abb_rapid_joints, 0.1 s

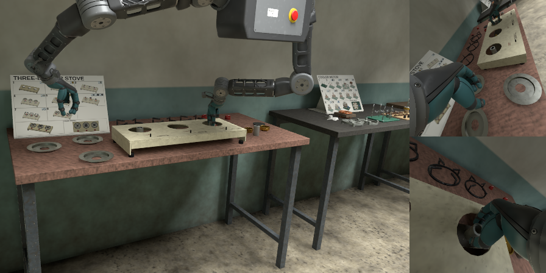R joints -5 18 -40 101 -26 -76 76, 400 -145 75, -1 -1 -100, 87 -49 0, 35, tips 15 20 124, 24 70 125, 6 71 125, -10 42 57. L joints 46 70 -75 60 135 -59 -100, 464 537 177, -1 0 -100, -42 91 0, 27, tips 15 -26 125, 23 -68 125, 6 -68 125, -10 -40 66. Torso joints 588. Base. Camera -907 965 490, 74 -61 -27, -62 -78 6
T_ROB_R: MoveAbsJ [-4.7,18.3,-40.1,101.4,-25.5,-75.7,76.3], vmax, fine, tool0;
T_ROB_R: g_MoveTo 34.8;
T_ROB_R: Set_thumb [15.4,20.3,124.4];
T_ROB_R: Set_index [24.3,69.6,125.3];
T_ROB_R: Set_middle [6.5,70.7,125.4];
T_ROB_R: Set_ring [-9.9,42.3,56.8];
T_ROB_L: MoveAbsJ [45.8,70.0,-75.0,59.9,134.5,-59.2,-100.3], vmax, fine, tool0;
T_ROB_L: g_MoveTo 27.1;
T_ROB_L: Set_thumb [14.8,-25.6,124.6];
T_ROB_L: Set_index [23.5,-67.7,125.2];
T_ROB_L: Set_middle [6.2,-67.7,125.0];
T_ROB_L: Set_ring [-9.9,-40.3,66.1];
Set_torso [587.7];
Set_base [0.0,0.0,0.0];

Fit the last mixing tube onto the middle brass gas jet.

T_ROB_R: g_MoveTo 40.1;
T_ROB_R: Set_thumb [15.4,18.5,124.3];
T_ROB_R: Set_index [23.6,73.8,125.4];
T_ROB_R: Set_middle [6.5,74.0,125.3];
T_ROB_R: Set_ring [-9.9,39.3,63.8];
T_ROB_L: Set_thumb [14.7,-25.7,124.6];
T_ROB_L: Set_ring [-9.9,-40.1,65.8];
Set_base [-0.2,0.0,0.0];
